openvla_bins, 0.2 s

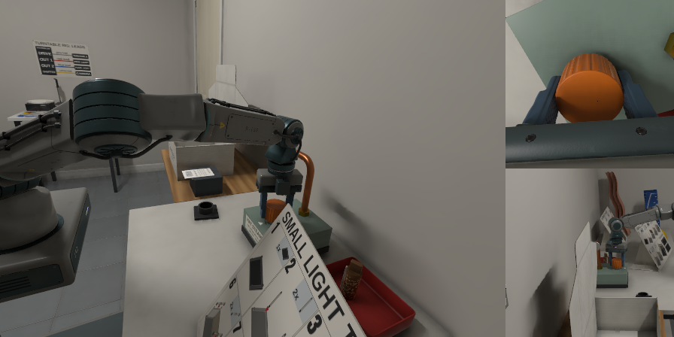R 61 120 649, -7 92 38, 98 0 18, 57. Camera 462, 7 -92 -38

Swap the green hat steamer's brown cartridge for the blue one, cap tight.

128 128 128 128 128 128 157
